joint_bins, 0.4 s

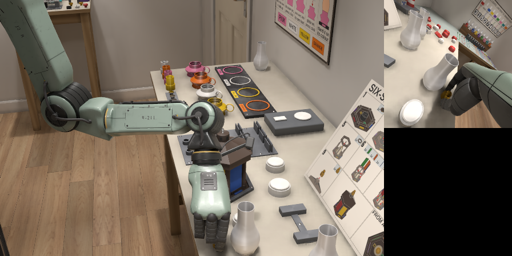R joints 43 10 88 -35 -86 71, 378 -429 870, 0 0 -100, -43 -90 0, 9, tips 20 37 148, 21 78 149, 8 52 86, -14 48 77. Torso joints 767. Base. Camera 20 -1108 1556, 36 80 -47, 90 -43 -3

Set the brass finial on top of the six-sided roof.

128 129 155 129 107 109 0 128 129 128 128 126 128 128 128 123 128 128 125 128 128 128 128
